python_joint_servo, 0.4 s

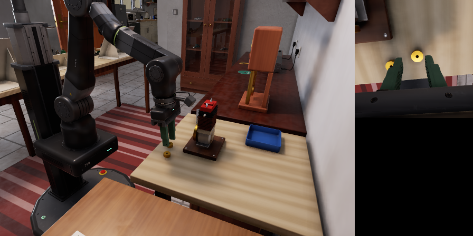R joints -5 27 85 0 62 0, 557 -23 68, 11 1 -99, 8 -100 0, 35. Torso joints 258. Base. Camera 871 -540 448, -43 78 -45, 87 49 2
arm.servo_j([-0.086, 0.473, 1.475, 0.000, 1.082, 0.008])
arm.gripper.move(0.035)
torso.move(0.258)
base.move(0.000, 0.000, 0.000)

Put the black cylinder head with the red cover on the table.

arm.servo_j([-0.206, 0.300, 1.507, -0.060, 0.919, 0.139])
arm.gripper.move(0.088)
